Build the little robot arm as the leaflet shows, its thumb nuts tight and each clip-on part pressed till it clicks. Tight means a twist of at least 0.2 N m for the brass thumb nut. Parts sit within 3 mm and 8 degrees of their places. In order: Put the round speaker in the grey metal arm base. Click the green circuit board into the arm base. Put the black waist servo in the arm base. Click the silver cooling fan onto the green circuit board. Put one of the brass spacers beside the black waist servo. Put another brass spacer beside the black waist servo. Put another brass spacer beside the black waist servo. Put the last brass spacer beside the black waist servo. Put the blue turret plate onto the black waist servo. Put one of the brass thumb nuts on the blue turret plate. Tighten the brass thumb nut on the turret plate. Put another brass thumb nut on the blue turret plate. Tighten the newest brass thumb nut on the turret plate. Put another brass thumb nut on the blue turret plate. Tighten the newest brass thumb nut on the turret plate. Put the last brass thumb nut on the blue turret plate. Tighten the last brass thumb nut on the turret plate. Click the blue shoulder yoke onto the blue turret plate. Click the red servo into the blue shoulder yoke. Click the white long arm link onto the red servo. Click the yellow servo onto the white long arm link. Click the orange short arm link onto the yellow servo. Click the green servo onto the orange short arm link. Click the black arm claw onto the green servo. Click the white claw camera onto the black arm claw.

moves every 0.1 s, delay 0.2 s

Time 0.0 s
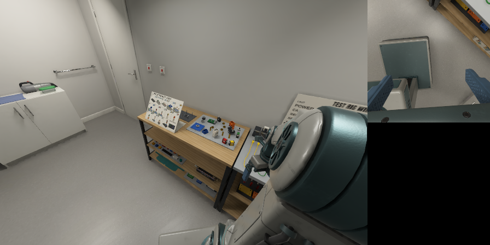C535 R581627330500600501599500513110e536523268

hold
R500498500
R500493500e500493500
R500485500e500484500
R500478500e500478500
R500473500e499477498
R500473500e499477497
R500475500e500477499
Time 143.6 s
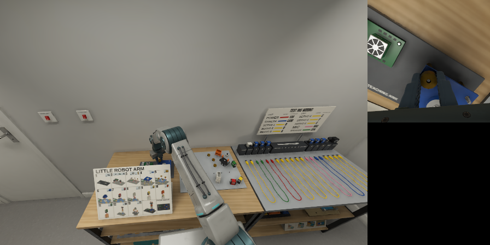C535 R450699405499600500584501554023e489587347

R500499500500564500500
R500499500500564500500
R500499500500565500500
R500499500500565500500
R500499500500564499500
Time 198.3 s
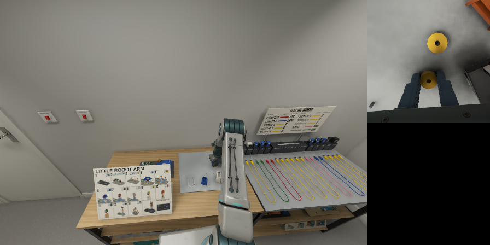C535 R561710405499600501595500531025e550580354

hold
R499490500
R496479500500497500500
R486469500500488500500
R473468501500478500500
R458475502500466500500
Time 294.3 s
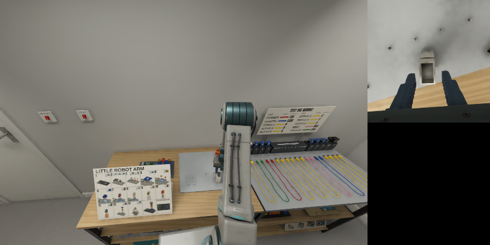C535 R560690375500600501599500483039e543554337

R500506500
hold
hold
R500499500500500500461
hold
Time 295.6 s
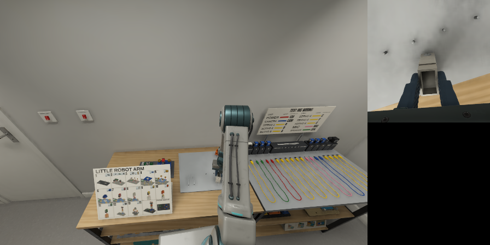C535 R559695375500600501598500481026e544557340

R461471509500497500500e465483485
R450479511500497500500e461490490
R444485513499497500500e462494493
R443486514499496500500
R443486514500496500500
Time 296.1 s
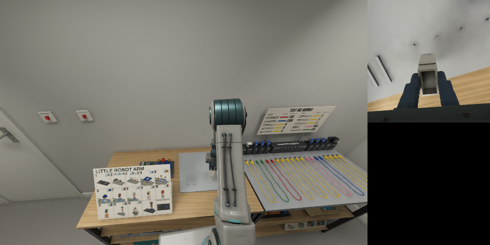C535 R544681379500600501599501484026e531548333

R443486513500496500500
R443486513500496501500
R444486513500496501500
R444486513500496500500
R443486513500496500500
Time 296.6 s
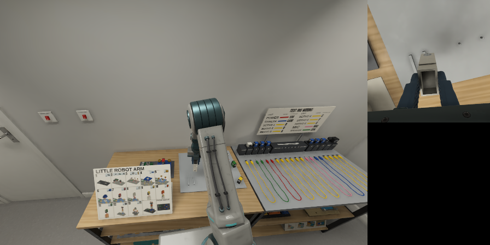C535 R515674385500600500600500491026e515547329

R443486514500496500500
R444486514500496501500
R444486514500496501500
R445486513500497500500
R450488511500497500500
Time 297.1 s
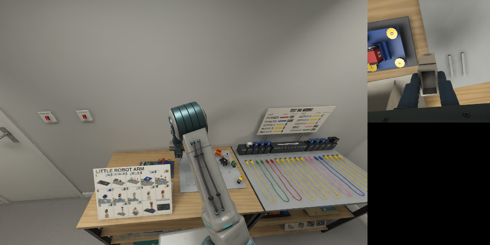C535 R486667391499600500600501498026e502550327

R457491510500497500500
R468500508
R478509505500499501500
R489512503
R497510501
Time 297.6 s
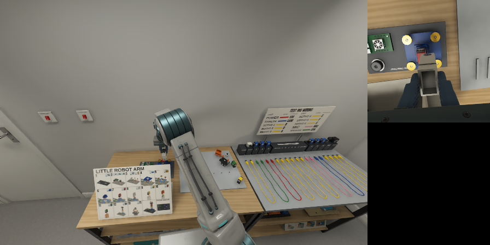C535 R463662396499600499600501503026e492557328

hold
hold
R500500500
hold
hold
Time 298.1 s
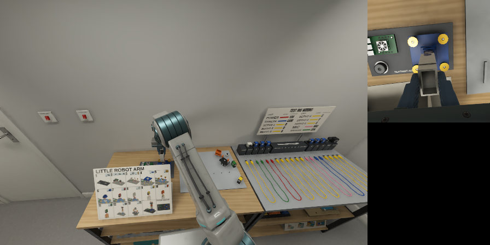C535 R460666397498600499600502503026e490559329

R501504500501499499500
R501509500
R500511500
R500510500
R500511500
R501513500
R500512500
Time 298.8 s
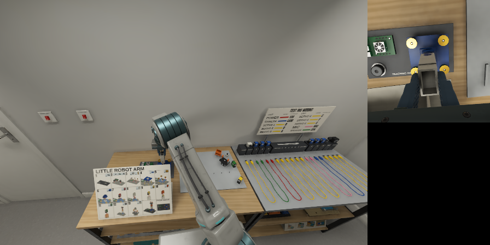C535 R460670397499600500600501504026e489561330

R500508500
R500504500
hold
hold
R500505500
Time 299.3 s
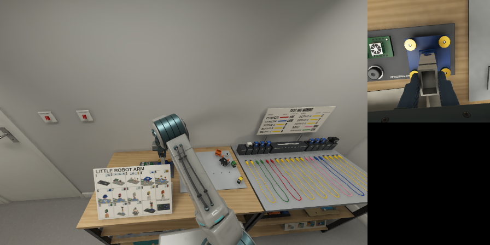C535 R460674397499600500600501504026e488564332

R500507500
R500510500
R500512500
R500513500
R500514500
hold
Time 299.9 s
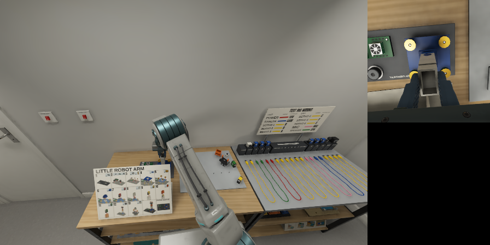C535 R460675397499600500600501504026e488564333

hold
R500510499
R500506499
R500502500
R500498500
R500497500
R500496500
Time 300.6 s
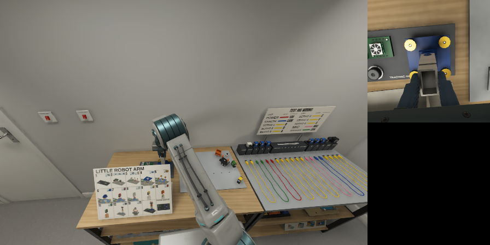C535 R460674397499600500600501504026e488564332

hold
hold
R500496500500500500510
R500496500500500500509
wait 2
R501496499
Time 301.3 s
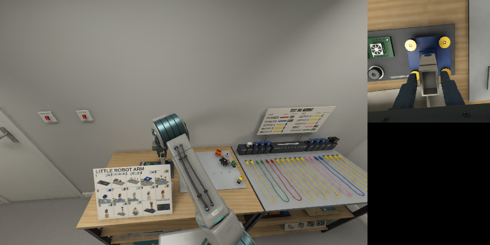C535 R460673397499600500600501504035e488563331

R501487499
R505477499
R512471498500502500500
R525475495500504500497e513480488
R540488492500507500500e516481490
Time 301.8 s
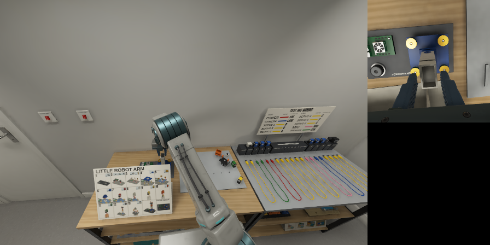C535 R460669397499600500600501504035e490560330

R550501491500509500500e519484494
R555507490499510500500e521486498
R557509490499510500500
R557510489500509500500
R556510489500510500500
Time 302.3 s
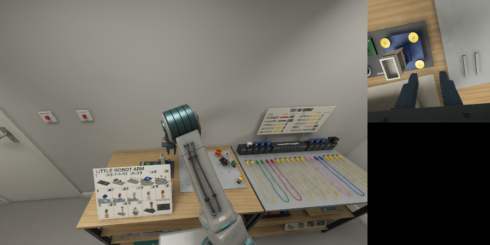C535 R480663393499600500600501492032e498551326

R556509489500510500500
R556509489500510500500
R556510490500510500500
R556510490500510500500
R557510489500510499500
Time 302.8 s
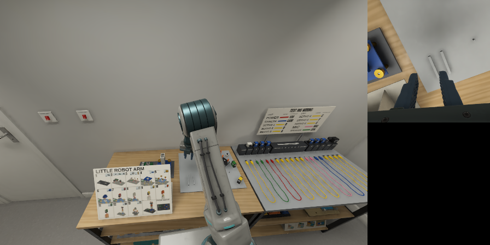C535 R509669388499600500597501475032e510547327

R556509489500510499500
R556509489500510500500
R556510489500510500500
R557510490500510500500
R556510490500509500500
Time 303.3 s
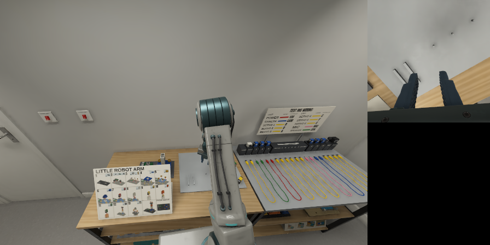C535 R538673384499600501591501458032e524546330

R556509490500509500500
R556510489500510499500
R557510490500510499500
R556510490500510499500
R556509490500510500500e530512506
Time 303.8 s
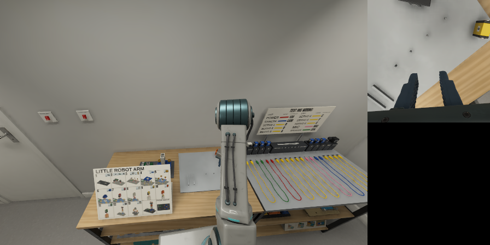C535 R566679379499600501582501443032e539549334

R552512490500509500500e529514506
R545516491500508500500e528517507
R532521494500506500500
R517524497
R506522499
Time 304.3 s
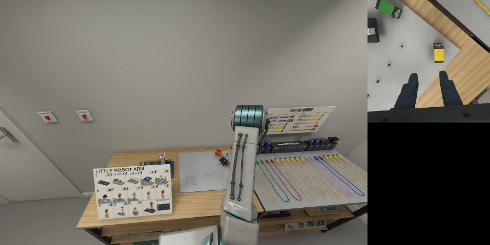C535 R593685374500600500572501431032e555556337

R502516500
R500508500
hold
hold
R500500500
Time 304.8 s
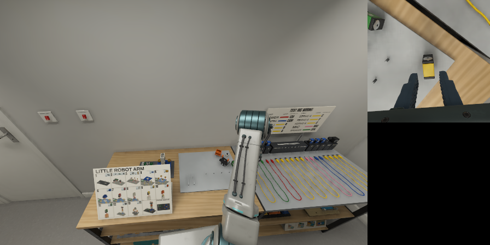C535 R598694374500600500570501429032e560563341

hold
R500502500
R500510500
R500519500
R500526500
R501526500
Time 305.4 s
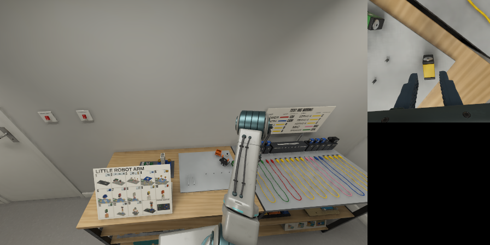C535 R598695374500600501570500429032e561564341

R500520500
R500513500
R500506500
hold
hold
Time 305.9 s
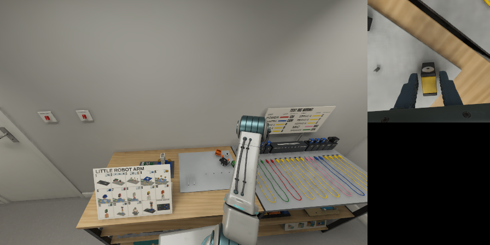C535 R598706374500600501570500429032e565571345

R500500500501500500468
hold
hold
hold
hold
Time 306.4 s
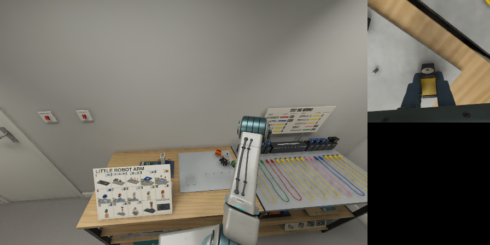C535 R598707374500600501570501429019e566571345

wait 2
R499490500
R497480500
R489470502500498499500
R478467504499496500500
R464470507499494500500
R453477509500492500500
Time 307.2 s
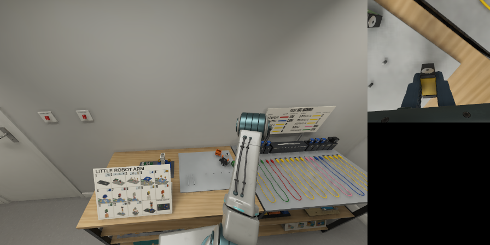C535 R595698374500600502571501430019e562566342

R447483509500491500500
R445485510500490500500
R445485510500490500500
R445485510500491500500
R446485510499491501500
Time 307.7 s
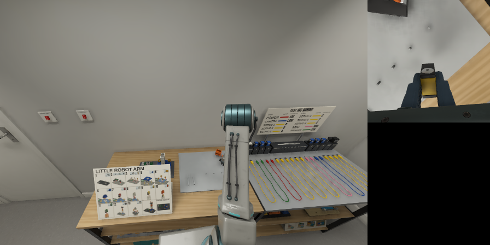C535 R571688378500600502581501442019e545556339

R446485510499490501500
R446485510500490500500
R446485510500491500500
R446485510500491500500
R446485511500490501500
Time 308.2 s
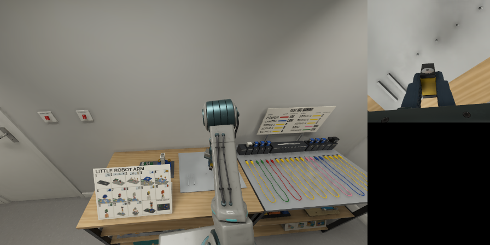C535 R543680383500600501590500456019e528550334

R445485511500490501500e470497490
R445485510500490500500e471498491
R445486510500491500500e473499491
R446485510500491500500
R447486510500490500500
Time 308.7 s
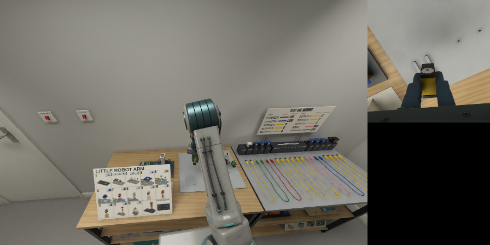C535 R515672388500600501596501472019e513548329

R446485510500490500500
R446485510500490501500
R445485510500491501500
R446486510500491500500
R448486510500491500500
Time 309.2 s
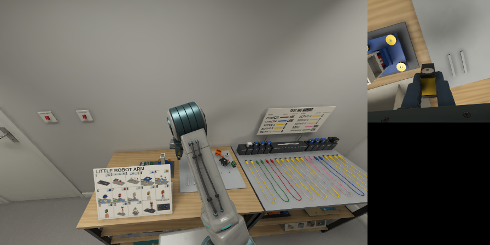C535 R487665392499600500599501488019e502550326

R454487509500492500500
R461491508500493501500
R471501506500494501500
R481510504
R491512502
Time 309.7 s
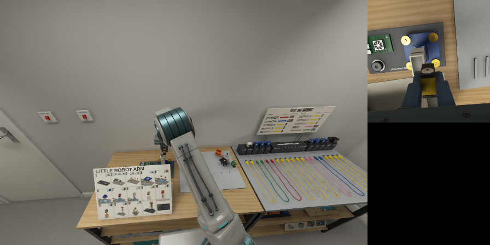C535 R464659396499600500600501502019e493554326

R497510500
R500505500501499500500
hold
R500499500500500500500
hold
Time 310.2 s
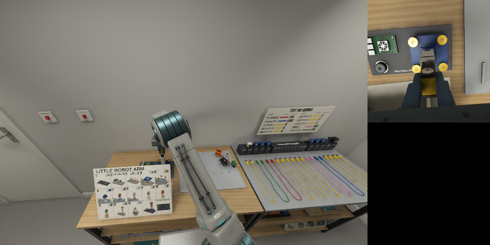C535 R460664397499600501600501505019e490558328

hold
R500504499
R500507499499500500500
R500509499
R500508500
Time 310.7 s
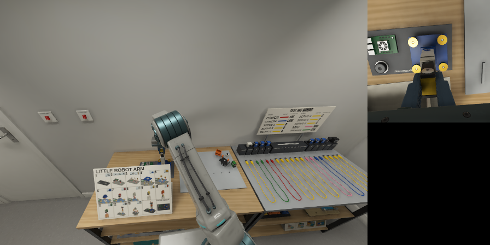C535 R460665397499600500600501504019e490558328

R500509500
R500510500
R500509500
R501506500
R501503500
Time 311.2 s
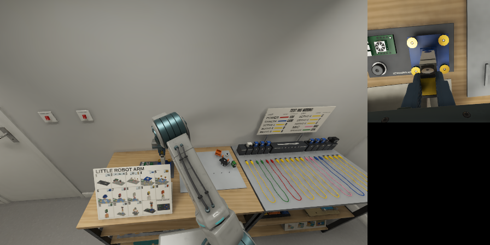C535 R460669397499600499600501504019e489561330

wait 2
R500505500
R500507500
R501510500
R501512500
R500513499
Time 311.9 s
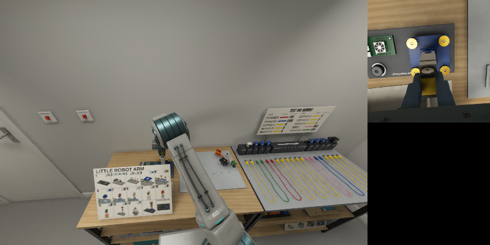C535 R460670397498600500600502504019e488562331

R500513499
R500514499
hold
R500510499
R500506499
R500502500
R500498500
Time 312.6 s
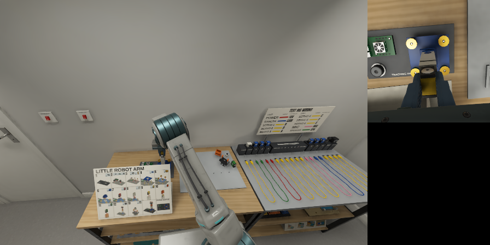C535 R460670397498600500600502504019e488562331

R500497500
R500496499
hold
hold
hold
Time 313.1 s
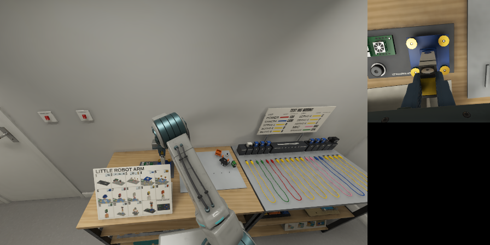C535 R460670397499600500600501504019e489561330

R500496500500500500510
R500496500500500500509
hold
R501501499
R501497500
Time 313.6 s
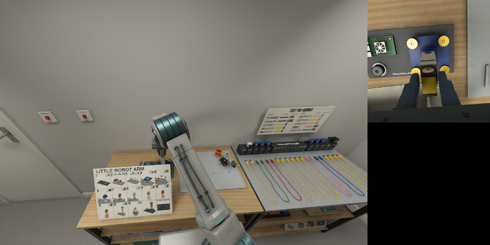C535 R460669397499600500600501504028e489561330

R501486499
R503475501
R509468502500501500500
R521473506500503500526
R536485511500505500500
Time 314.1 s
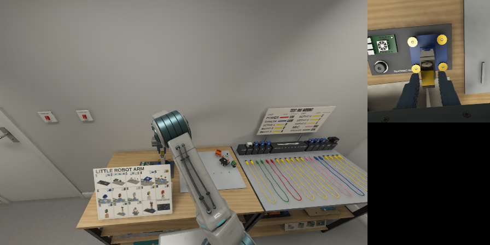C535 R461663397499600500600501504028e490558328

R548499514499506500500e516497507
R553508516499507500500
R555511516500508500500
R556512517500508500500
R557512517500508500500
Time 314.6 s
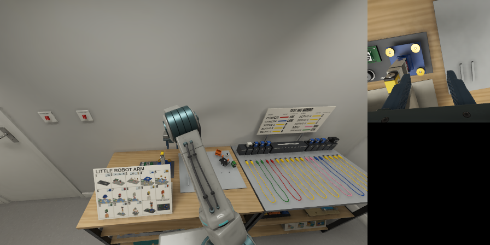C535 R481659403499600500600501495054e498555329

R556512517500508500500
R556512516501508499500
R556511516501507499500
R555511517500507500500
R556511517500508500500
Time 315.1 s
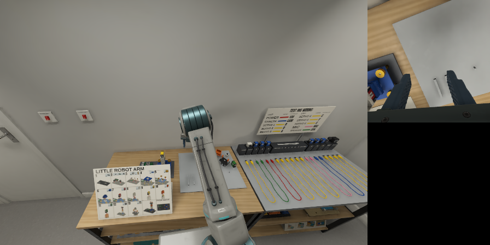C535 R510665412499600500598501481054e509558338

R556512517500508500500
R556512516501508500500
R556512517501508500500
R556512517500508500500
R556512517500507499500
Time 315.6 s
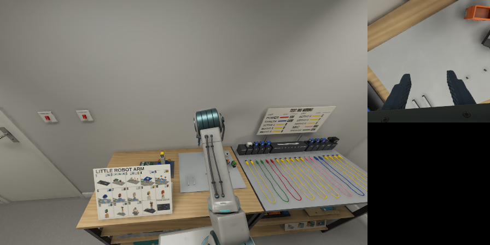C535 R538671421499600501595501468054e523565347

R556512517500507499500
R552513515501507500500
R545517513501507500500
R532522509501505500500
R518525506
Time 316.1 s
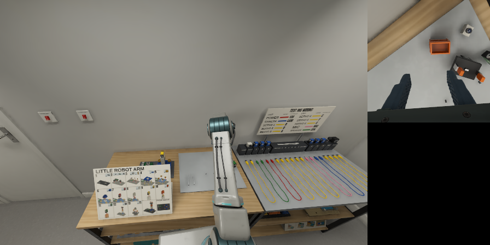C535 R565677430499600501590501456054e538578355

R507523503
R502516501
R500509500
hold
hold
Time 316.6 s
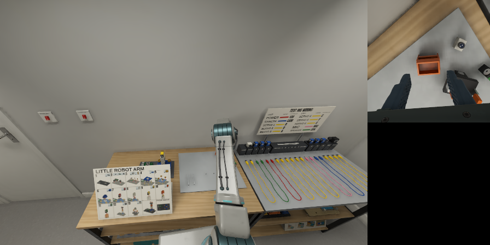C535 R572687432499600501588501453054e545589358

hold
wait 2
R499510500
R499520500
R499527500
R500526500
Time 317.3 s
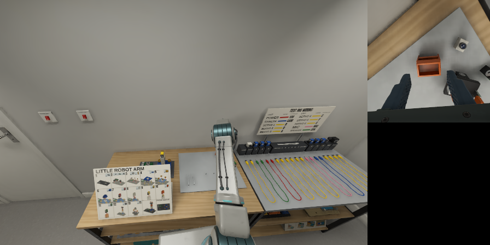C535 R572690432499600501588501453054e545590359

R500520500
R500513500
R500506500
hold
hold
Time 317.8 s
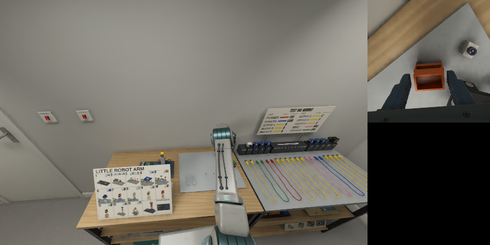C535 R572700432499600501588501453054e546597360

R500499500499500500460
R500499500499500500460
R500500500500500500460
R500500500501500500490
R500500500500500500490
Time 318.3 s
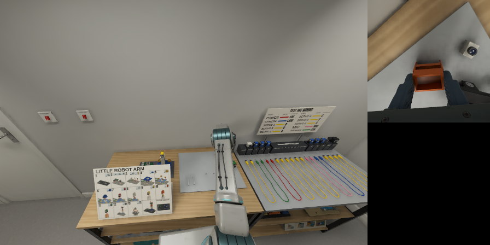C535 R572700432499600500588501453042e546598361

R500500500500500500490
hold
hold
hold
hold
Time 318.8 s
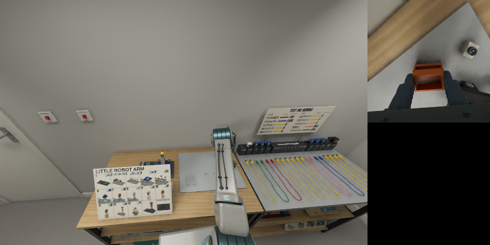C535 R572700432499600501588501453042e546598361

R500490500e496494499
R498479499500501500500
R490465497500503500500
R481460494499505500500
R467462490499508500500
R456469486499511500500
R449475484500514500500
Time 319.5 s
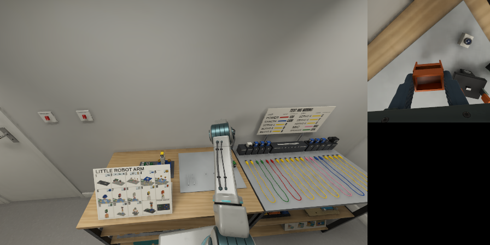C535 R568689431499600501586501450042e541588358

R447477484500514500500
R446478484499514500500
R446478484499514500500
R446479484500514500500
R446479483500514500500
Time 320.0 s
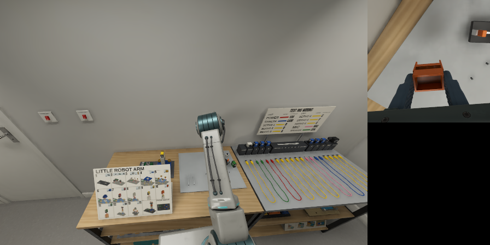C535 R544675423499600501573501432042e524571350

R446479483499514500500e464483478
R446479484499514500500e465486477
R446479484500514500500
R446479484500514500500
R446478484500514500500
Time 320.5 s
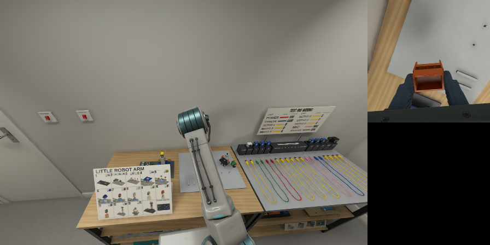C535 R516665415499600500554501416042e506561339

R446479484500514500500
R446479484500514500500
R447479484500514501500
R447480484500514501500
R449480485500514500500
